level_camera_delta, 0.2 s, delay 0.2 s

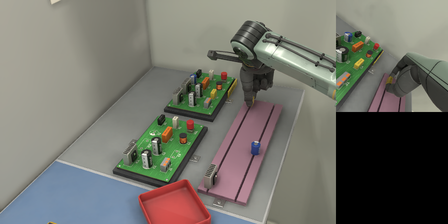R 205 566 890, 0 100 0, 46 0 89, 10, tips 20 36 148, 21 77 150, 8 52 87, -14 48 77. Base. Camera 603, -4 56 83, 100 7 0

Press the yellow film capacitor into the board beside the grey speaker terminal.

R494478495500500500490t501512497i502488497m500500494r500500495 B500500500
